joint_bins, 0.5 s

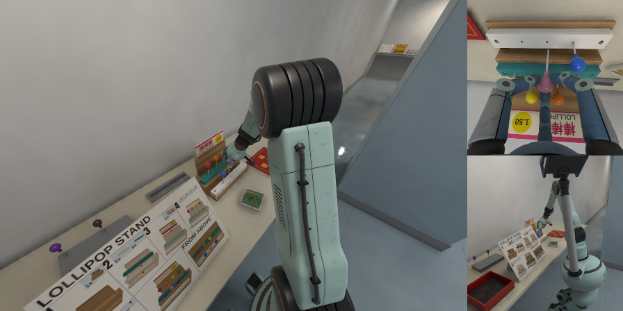R joints 40 15 112 46 31 -139, 441 -280 150, 46 -2 -89, 39 90 19, 20, tips 0 -17 146, 16 9 146, -17 10 146. Torso joints 232. Base. Camera 32 146 670, 52 -58 -63, -75 -67 0

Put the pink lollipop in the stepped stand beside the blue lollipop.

129 129 135 141 120 112 10 128 128 128 128 128 128 128 128 128 128 128 128 128
